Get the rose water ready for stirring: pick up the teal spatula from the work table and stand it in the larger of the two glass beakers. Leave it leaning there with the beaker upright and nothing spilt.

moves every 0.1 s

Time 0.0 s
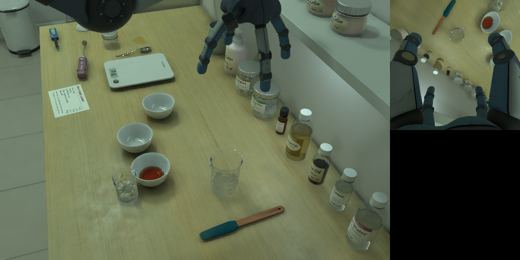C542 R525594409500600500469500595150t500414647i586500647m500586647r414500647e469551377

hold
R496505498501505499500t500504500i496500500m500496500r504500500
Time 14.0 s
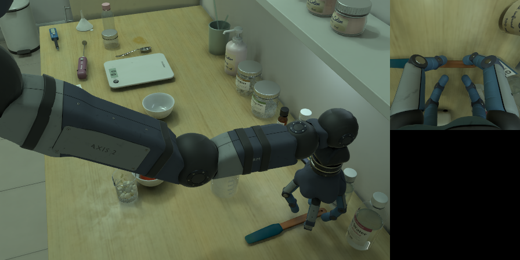C542 R566675381501600500593499464048t500468647i532500647m500532647r468500647e500616366

R499512501
R500510499
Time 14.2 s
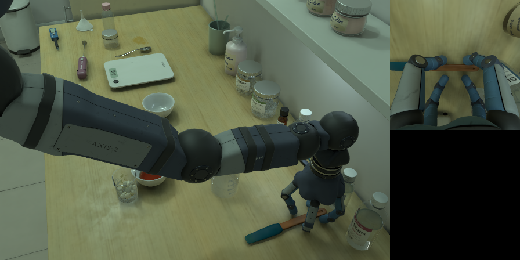C542 R566678381499600500593500464048t500468647i532500647m500532647r468500647e501615366

R500507499t500502500i498500500m500498500r502500500
R500507499t500505500i495501500m500495500r505501500
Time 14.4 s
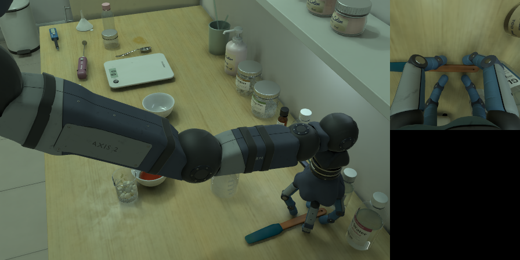C542 R566678381500600500594500465047t500468647i531499646m500531646r468499646e501615366

Rt500509500i492501500m500492500r509501500
Rt500512500i489501500m501490500r511501500
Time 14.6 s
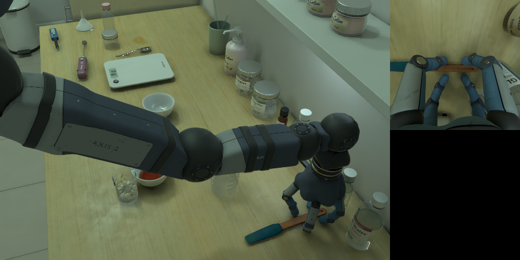C542 R567678381500600500593500464041t500470647i528500646m499528646r472500646e501614366

Rt500503500i499500500m501499500r502500500
R498507499t500506498i493500498m500494498r506500498
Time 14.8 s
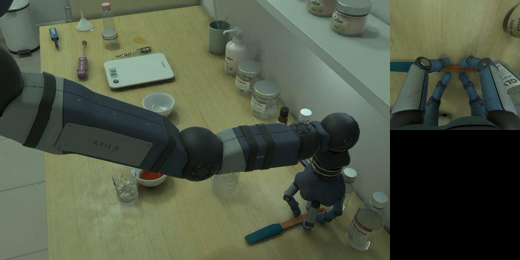C542 R566678381499600500594501465032t500475647i523500646m500523646r477500646e501614366

R499506499t500508497i490500496m500490496r510500496
R499501499
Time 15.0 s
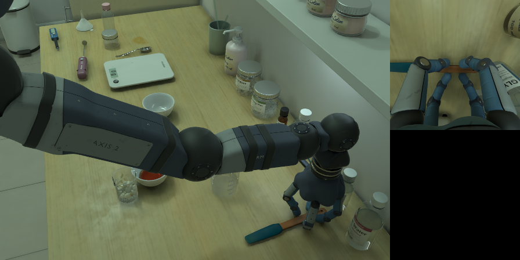C542 R566678381499600500594501465027t500477646i520500645m500520645r480500645e501614366

R500495498t500505499i495500499m500495499r505500499
R500489498500500498500
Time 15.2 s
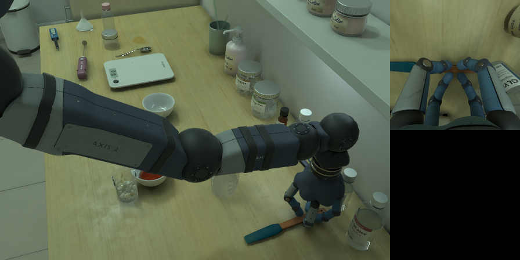C542 R566677381499600500593501464019t500482645i517499644m499517644r483501644e501615366

R500485500500500497500t500501500i497501499m501497499r502499499
R498480500501500494500i496501498
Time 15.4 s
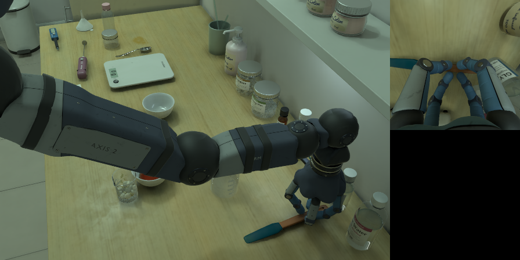C542 R566675381501600500594499465019t500481645i517499645m499517644r484501644e500616366

R494476500503500490500m501497498
R489473500504500485500t500501499r502500499
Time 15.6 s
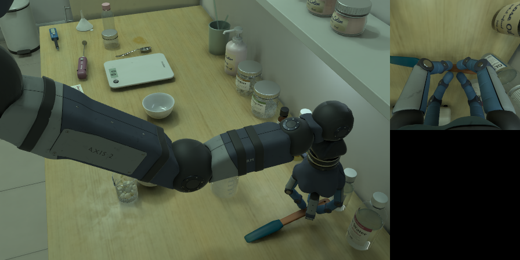C542 R565669381509600502593492464018t500482645i517498644m498517644r485500643e496622365

R487470500505500482500
R485471500505500481500m502497499
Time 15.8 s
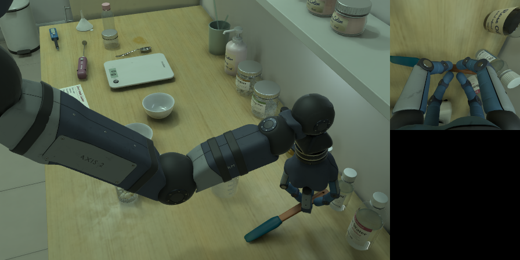C542 R563662381523597506591481464017t500483644i516498644m498516644r485500643e489629364

R484473500505500480500
R484479500504500483500
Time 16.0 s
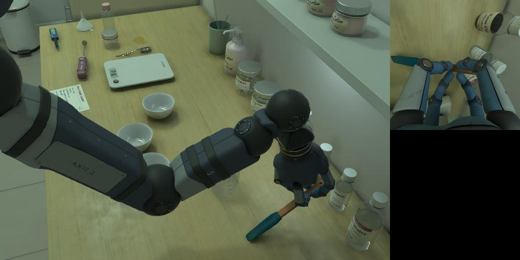C542 R560656381537592509587469463017t500483644i516498644m498516644r486500643e482635362

R487485500504500486500
R494492500
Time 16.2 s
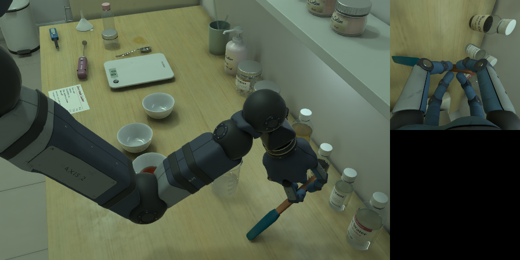C542 R557652381547588511584460462017t500483644i516498644m498516644r486500643e477638361

hold
R501499501500500499500
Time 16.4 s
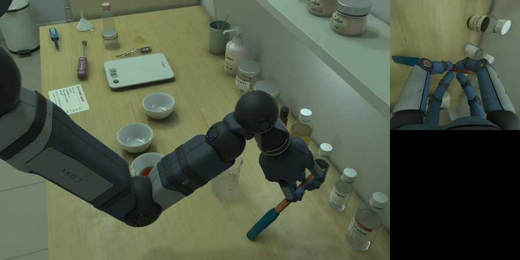C542 R557652381548587512583459462017t500483644i516498644m498516644r486500643e476639361

hold
hold
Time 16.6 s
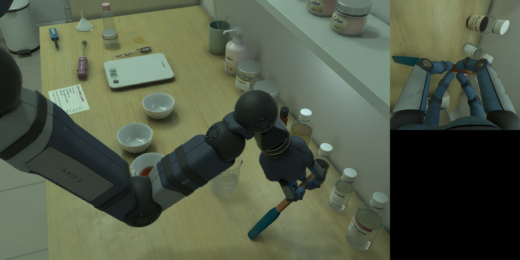C542 R557651381549586512583459462017t500483644i516498644m498516644r486500643e475639361

hold
hold
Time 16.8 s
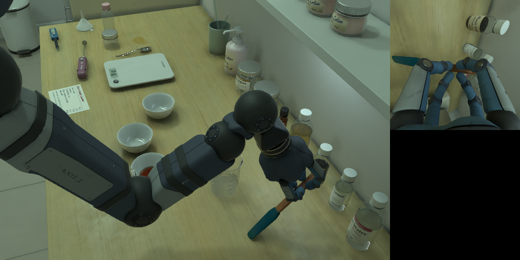C542 R557651381549586512583459462017t500483644i516498644m498516644r486500643e475639361

hold
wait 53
R503505500499500504500
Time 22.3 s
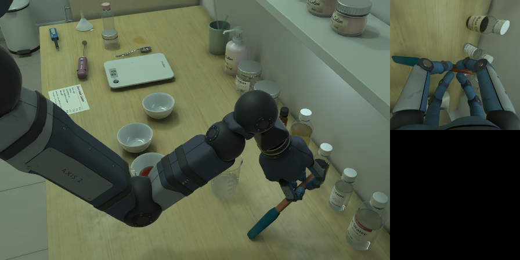C542 R557652381548587512583459462017t500483644i516498644m498516644r486500643e475639361

R507510500498500508500
R512514500497499512500
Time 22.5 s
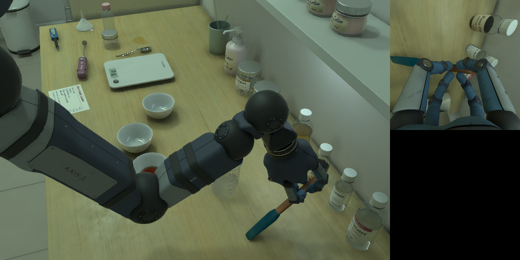C542 R559655381542590510586465463017t500483644i516498644m498516644r486500643e478638361

R513518500496499516500
R513521500496500517500
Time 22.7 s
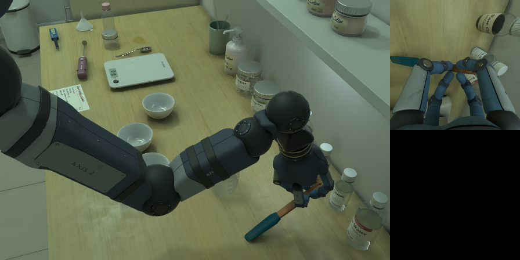C542 R561659381530595508590475464017t500483644i516498644m498516644r486500643e484633362

R513522500496500517500
R511523500495500517500
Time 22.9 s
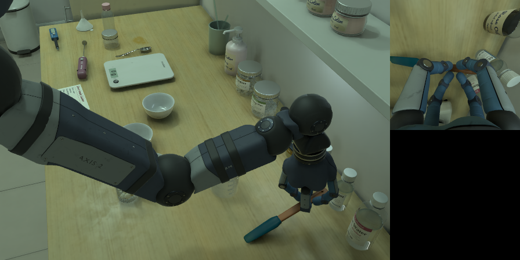C542 R563664381517598505593486465017t500483644i516498644m498516644r486500643e490628364

R510522500495500516500
R506522500497500513500
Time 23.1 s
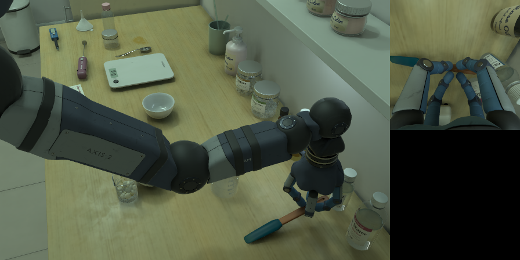C542 R565669381505600501594495465017t500483644i516498644m498516644r486500643e496621365

R503521500498500509500
R501518500
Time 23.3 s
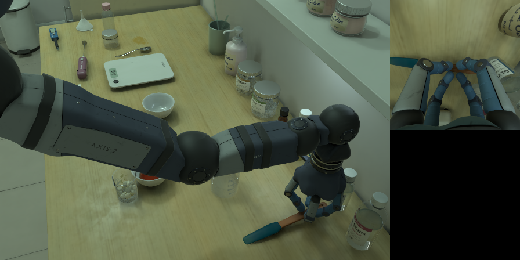C542 R566674381499600500594501465017t500483644i516498644m498516644r486500643e500616366

R501514500
R500510500
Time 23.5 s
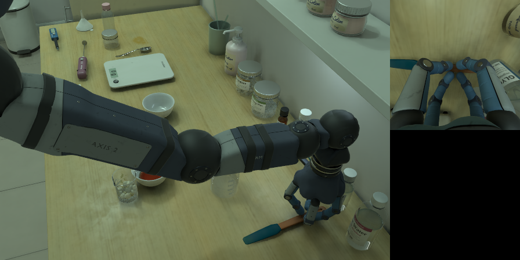C542 R566676381499600500594501465018t500483644i517498644m498517645r486501642e501615366

R500507500i497502498
Rt500496502i501502500m502501500r495499502
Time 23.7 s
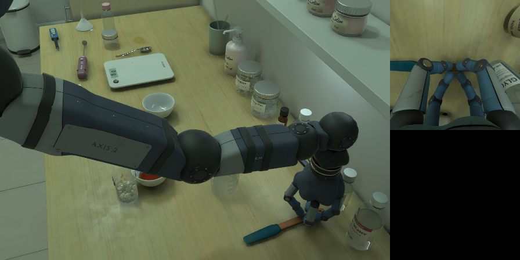C542 R566677381500600500594500465016t500483644i514499643m499515644r486500643e501615366

R500502500t500490502i511501502m501510502r488500503
Rt500486503i517501504m501516503r483500504
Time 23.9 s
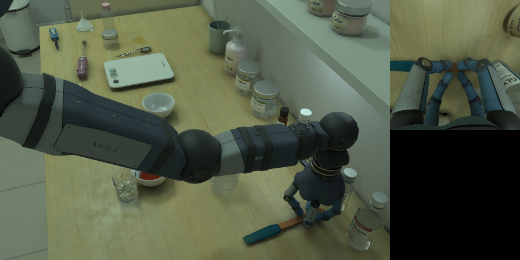C542 R566677381500600500594500465026t500477645i518500643m500520645r480500644e501615366

Rt500487502i515500503m500514502r485500503
Rt500493501i513500502
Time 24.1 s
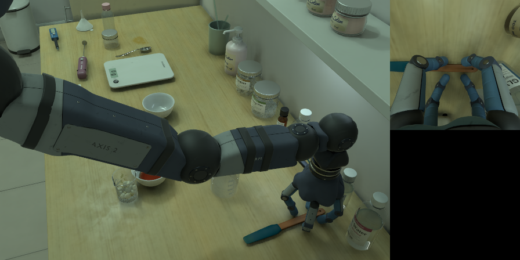C542 R566678381500600500594500465044t500469646i529500646m500529646r471500646e501615366

R500500500i505500500
Ri502500500
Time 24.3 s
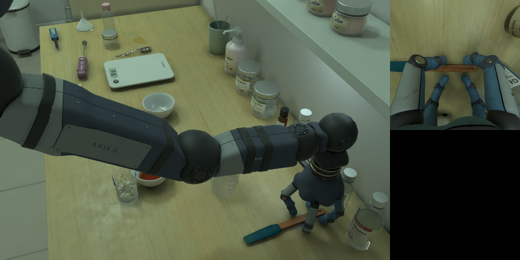C542 R566678381500600500594500465047t500468647i532500646m500531646r468500647e501615366

R500499500
R500496500
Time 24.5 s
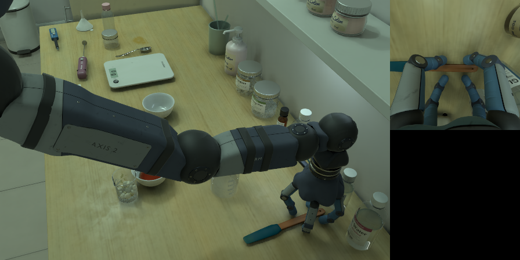C542 R566677381500600500594500465048t500468647i533500646m500532646r468500647e501615366

R500491500
R500486500
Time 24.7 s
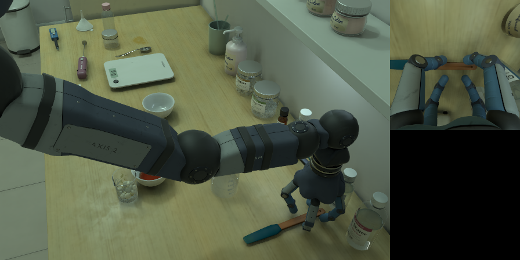C542 R566675381500600500594500465048t500468647i533500646m500532646r468500647e501616366

R500483500
R500483500
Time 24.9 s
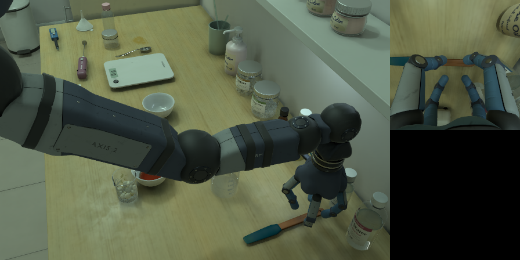C542 R566671381500600500594500465048t500468647i533500646m500532646r468500647e501615366

R500485500
R500491500
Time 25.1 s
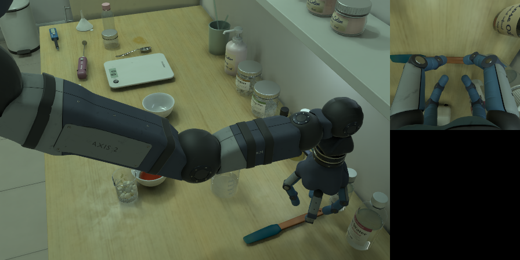C542 R566668381500600500594500465048t500468647i533500646m500532646r468500647e501615366

hold
hold
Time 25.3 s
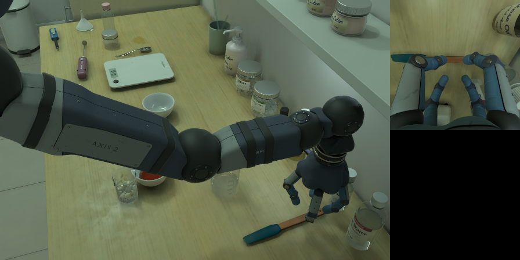C542 R566668381500600500594500465048t500468647i533500646m500532646r468500647e501615366

R499507499
R498514498
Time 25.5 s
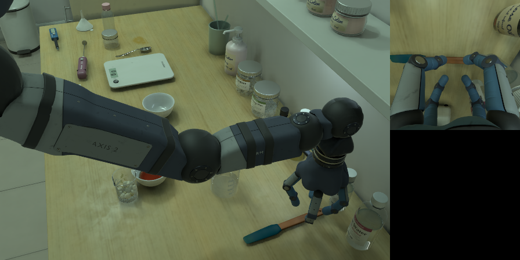C542 R566670381500600500594500465048t500468647i533500646m500532646r468500647e501615366

R497517497
R498516498
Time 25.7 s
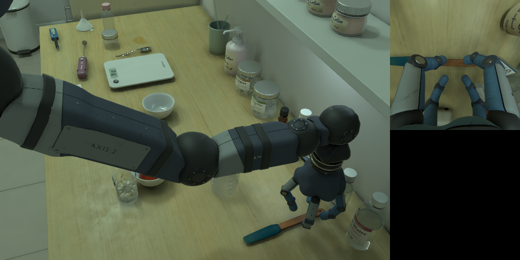C542 R565674380500600500594500465048t500468647i533500646m500532646r468500647e500616365

R499515499
R499514500
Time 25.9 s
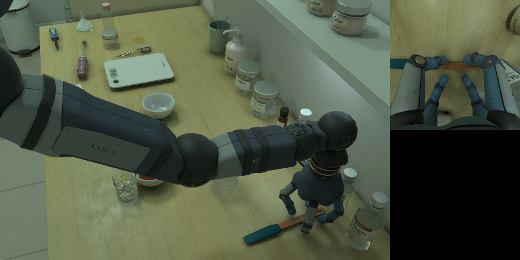C542 R565677380500600500594500465048t500468647i533500646m500532646r468500647e500617365

R500511500
R500507500t500502500i499500500m500499500r502500500
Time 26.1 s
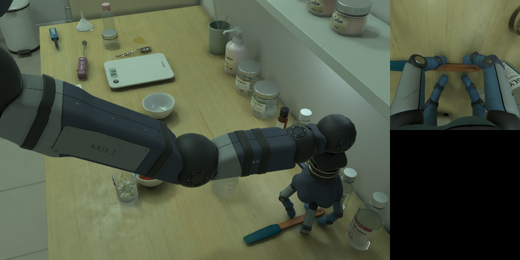C542 R565678380500600500594500465047t500467647i532499646m500531646r468499646e500617365

Rt500505500i496501500m500496500r506500500
Rt500509500i492501500m500493500r509501500
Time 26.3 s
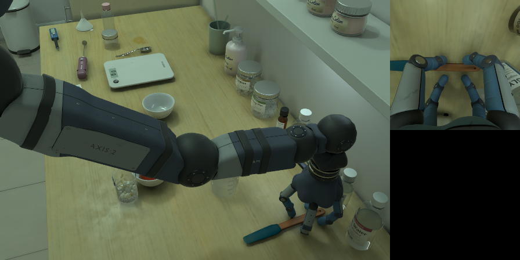C542 R565678380500600500594500465045t500469647i531500646m500530646r469499646e500617365

R499506500500500500500t500512500i489501500m500489500r512501500
Rt500511500i489500500m500490500r511501500
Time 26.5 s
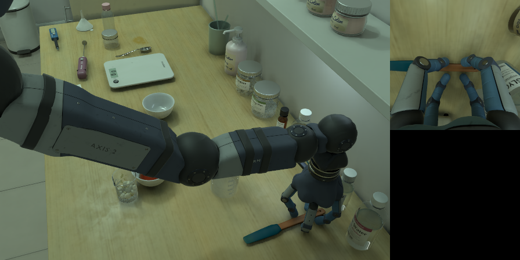C542 R565678380499600500594501465032t500475647i525500646m500524646r476500647e500616365

Rt500503499i497500499m500497499r503500499
Rt500507497i492500497m500492497r508500497
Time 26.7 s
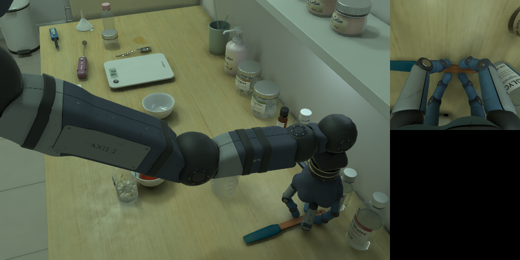C542 R565678380499600500594501465027t500477646i521500646m500521646r479500646e500616366

Rt500507497i493500497m500493497r507500497
hold
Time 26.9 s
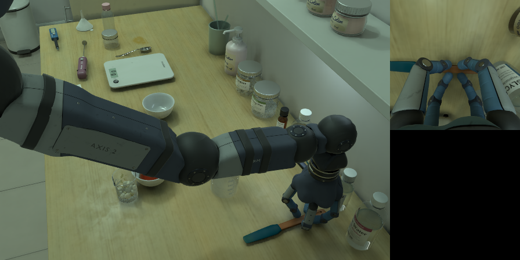C542 R565678380499600500594501465021t500481645i518500644m499518645r483501645e500617366

R499499499
R499494499m501496499
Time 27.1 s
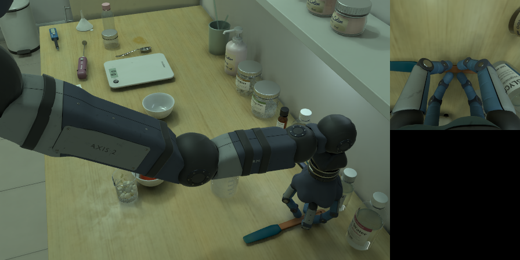C542 R565678380499600500594501465018t500483645i517499645m499517644r484501644e500617365

R500489499m501496499r503499499
R500485500500500498500i496501498m501495498r504499498
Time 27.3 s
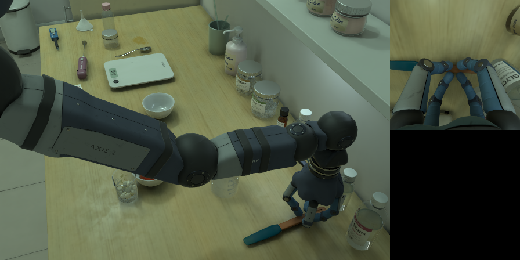C542 R565676380500600500594500465017t500483645i517499644m499517644r484501644e500617365

R498480500501500494500t500502499
R494476500503500490500
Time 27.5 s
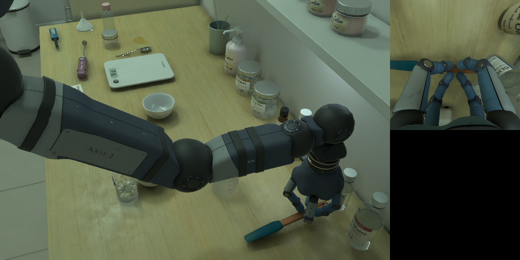C542 R564670380506600501594495465017t500483645i517498644m498516644r484501644e498620365

R490472500504500485500
R488470500505500481500
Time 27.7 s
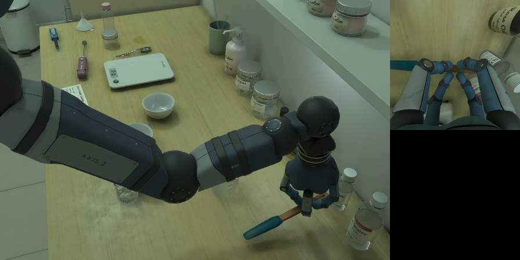C542 R563663380519598504592484465017t500483645i517498644m498516644r484501644e492626364

R485471500505500480500
R483473500505500481500
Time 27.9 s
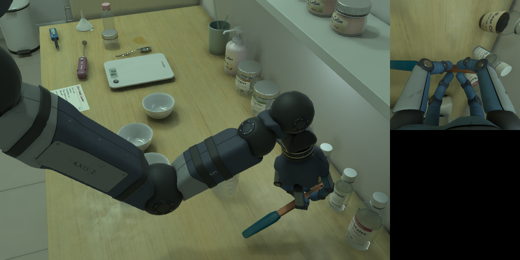C542 R559657380533594508589472464017t500483645i517498644m498516644r484501644e485632362

R485479500504500483500
R488485500504500487500
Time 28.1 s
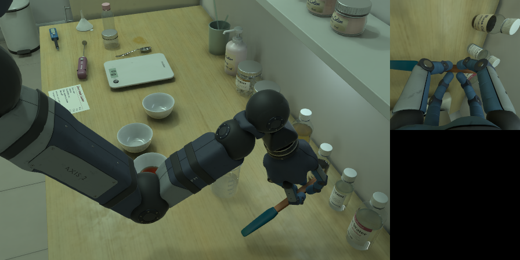C542 R557653380544589511585462463017t500483645i517498644m498516644r484501644e479637361

R493492501502500492500
R498497501501500497500
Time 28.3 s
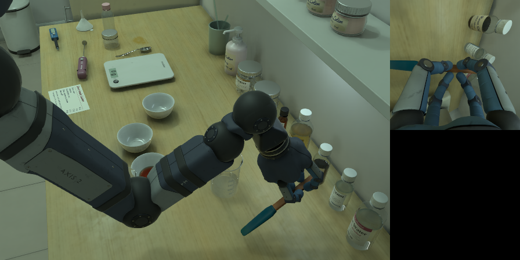C542 R555651380548587512583459462017t500483645i517498644m498516644r484501644e475639361

hold
hold
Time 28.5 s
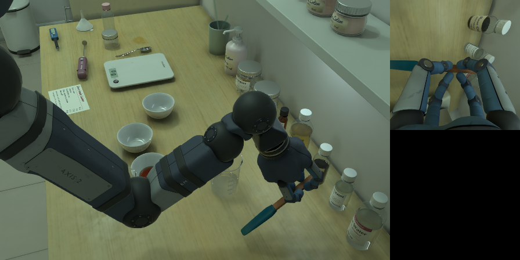C542 R556651380548587512583459462017t500483645i517498644m498516644r484501644e475640361

R498494501500500498500
R496486503501500496500
